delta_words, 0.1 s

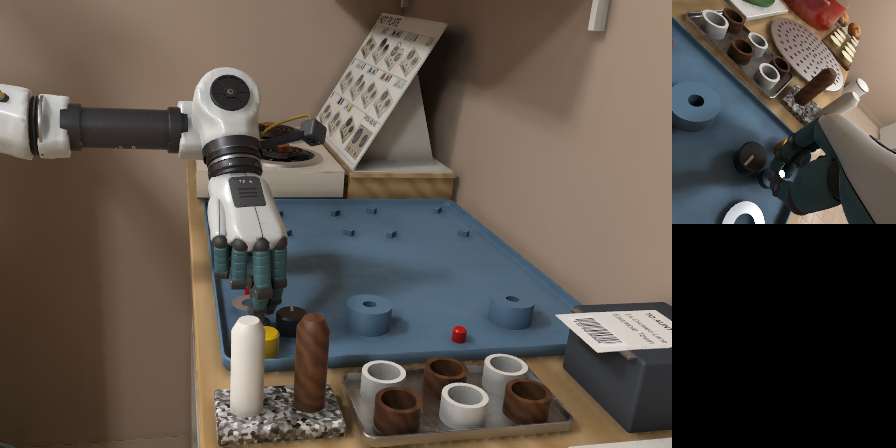R -64 328 700, 0 100 -1, 37 -1 -93, 3, tips 15 38 123, 23 55 125, 6 56 125, -10 41 60, -21 41 54. Base. Camera 369, 2 32 95, 100 -6 0

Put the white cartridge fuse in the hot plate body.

R up 20 away 9 ccw 2 close 3t500504499i499498499m500499499r500501499l500500499 B500500500
